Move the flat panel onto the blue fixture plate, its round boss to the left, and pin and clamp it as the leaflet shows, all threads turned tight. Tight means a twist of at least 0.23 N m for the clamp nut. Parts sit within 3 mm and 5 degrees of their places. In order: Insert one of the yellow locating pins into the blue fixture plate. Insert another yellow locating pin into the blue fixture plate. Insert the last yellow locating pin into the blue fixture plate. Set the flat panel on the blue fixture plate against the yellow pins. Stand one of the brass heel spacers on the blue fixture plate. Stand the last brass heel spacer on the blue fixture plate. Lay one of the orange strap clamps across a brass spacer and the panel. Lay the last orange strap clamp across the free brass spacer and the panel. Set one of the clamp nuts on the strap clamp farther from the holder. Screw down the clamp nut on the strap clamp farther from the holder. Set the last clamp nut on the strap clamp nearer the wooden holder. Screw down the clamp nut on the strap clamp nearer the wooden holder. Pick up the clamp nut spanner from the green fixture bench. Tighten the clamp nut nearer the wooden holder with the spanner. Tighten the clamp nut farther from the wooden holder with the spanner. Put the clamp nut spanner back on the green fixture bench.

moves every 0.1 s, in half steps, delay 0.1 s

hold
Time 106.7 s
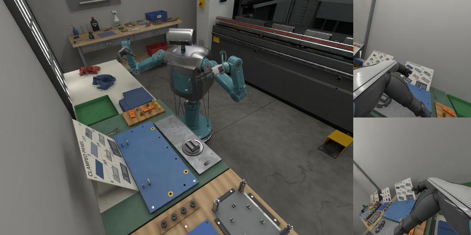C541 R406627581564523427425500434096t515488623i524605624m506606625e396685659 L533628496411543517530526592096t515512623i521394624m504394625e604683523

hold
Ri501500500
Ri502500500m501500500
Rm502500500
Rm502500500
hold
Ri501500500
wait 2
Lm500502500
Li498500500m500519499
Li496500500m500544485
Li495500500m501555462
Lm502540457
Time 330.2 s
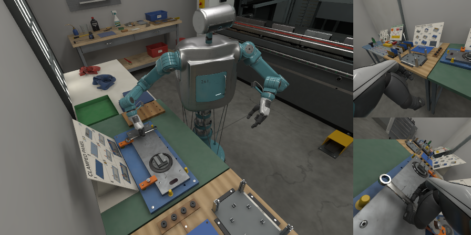C541 R438698448500600500544500410005t518532607i519559609m506544567e439658538 L593664429450587500499500600037t515489624i515418626m506456574e659655504

R510498471500534500500
R509500468500536500500
R509500466500536500500
R506498466500536500500
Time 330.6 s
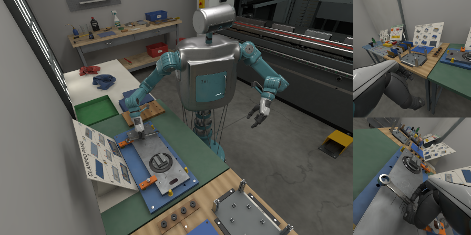C541 R440698442499600500517500401005t518532607i519559609m506544567e443664534 L593664429450587500499500600037t515489624i515418626m506456574e659655504

R504498465500538500500
R502498466500536500500
R501498468500532500500
R499498471499530502500
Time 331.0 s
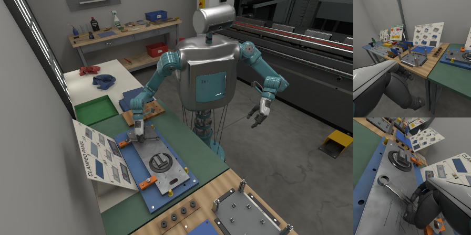C541 R441698435500600501491501400005t518531607i519558609m506544567e447670527 L593664429450587500499500600037t515489624i515418626m506456574e659655504

R497498477499524502500
R499498483500516500500
R499500490500508500500
hold
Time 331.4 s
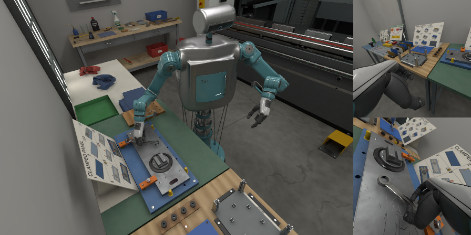C541 R440698432500600501476500403005t518531607i519558609m506544567e450672524 L593664429450587500499500600037t515489624i515418626m506456574e659655504

hold
hold
R502500501500492500500
R503498507500486500500
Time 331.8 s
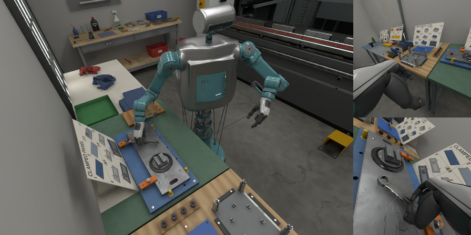C541 R440698431500600500475500403005t518531607i519558609m506544567e450672523 L593664429450587500499500600037t515489624i515418626m506456574e659655504

R513498510500486500500
R522498511502490501500
R528500507
R525500505500498500500
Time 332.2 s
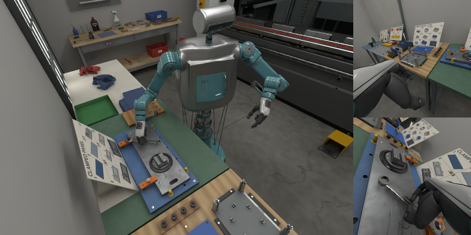C541 R443698433499600500483500401005t518531607i519558609m506544567e449671525 L593664429450587500499500600037t515489624i515418626m506456574e659655504

R515500502
R506498501
R502498501
hold
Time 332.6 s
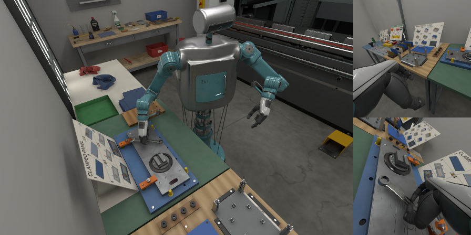C541 R446698433499600500484500401005t518531607i519558609m506544567e450672526 L593664429450587500499500600037t515489624i515418626m506456574e659655504

hold
R502490501
R504478500500498500500
R509462501
R511452502501498498500
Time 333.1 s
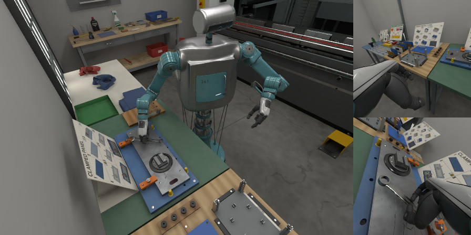C541 R447696434499600500484500401005t518531607i519558609m506544567e450671526 L593664429450587500499500600037t515489624i515418626m506456574e659655504

R510456503
R508470502502498501500
R505486503
R502494501
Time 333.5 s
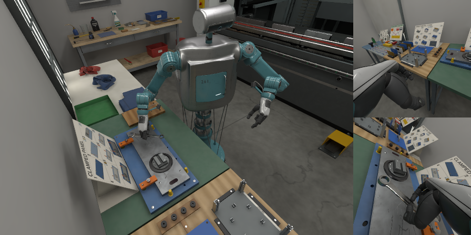C541 R449688434500600501485500401005t518532607i519558609m506544567e447670523 L593664429450587500499500600037t515489624i515418626m506456574e659655504

hold
hold
B504502500
B516507500
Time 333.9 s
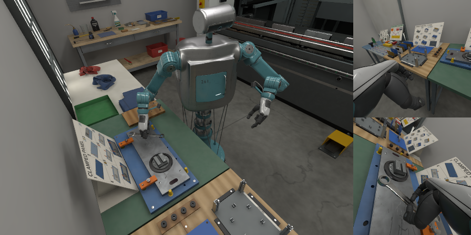C541 R449687434499600501486501401005t518532607i519558609m506544567e446670523 L593664429450587500499500600037t515489624i515418626m506456574e659655504

B530513500
B541518500
R503500495 B545520500
B542518499
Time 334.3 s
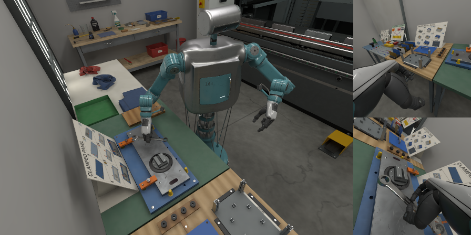C541 R456687424500600501486501401005t518532607i519558609m506544567e454670512 L600664418450587500499500600037t515489624i515418626m506456574e666655494

B532514499
B516508500
hold
hold
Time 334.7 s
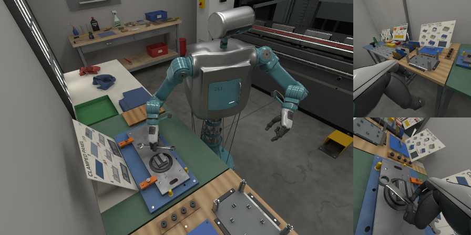C541 R465687411499600501485501401005t518532607i519558609m506544567e462670500 L610664405450586500500499600037t515489624i515418626m506456574e675655481

hold
hold
hold
hold
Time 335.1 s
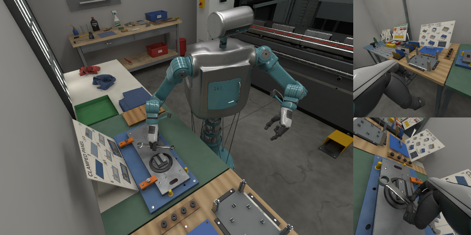C541 R464687412499600501485501401005t518532607i519558609m506544567e462670500 L609664406450587500499500600037t515489624i515418626m506456574e674655482

hold
hold
R503500490500502500500
R520500451500510500500
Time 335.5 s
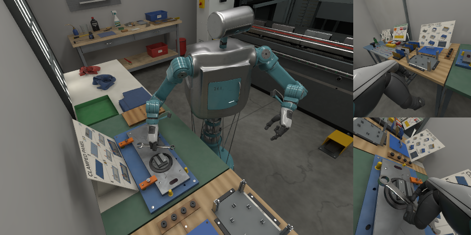C541 R465687412499600501485501401005t518532607i519558609m506544567e462670500 L609664406450587500499500600037t515489624i515418626m506456574e674655482

R536502408500518500500
R546502380500524500500
R546500376498524499500
R547500379498524499500
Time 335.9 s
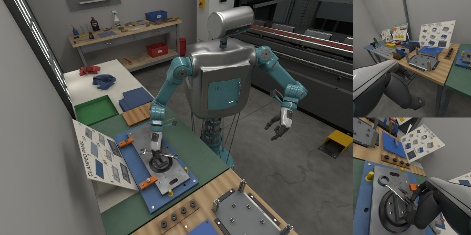C541 R471688396500600501474501403005t518532607i519559609m506544567e464673482 L609664406450587500499500600037t515489624i515418626m506456574e674655481

R547502382497524501500
R546508388497522501500
R545516397497518501500
R539528414500514500500
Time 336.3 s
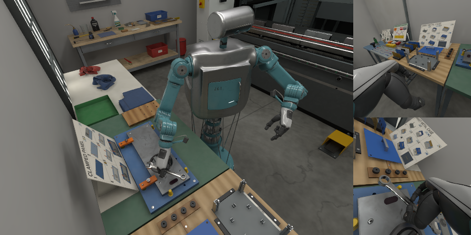C541 R481689368500600501457500410005t518532607i519559609m506544567e477671452 L609664406450587500499500600037t515489624i515418626m506456574e674655481

R535538430500512500500
R525534450497508501500
R518524469497504501500
R510514487
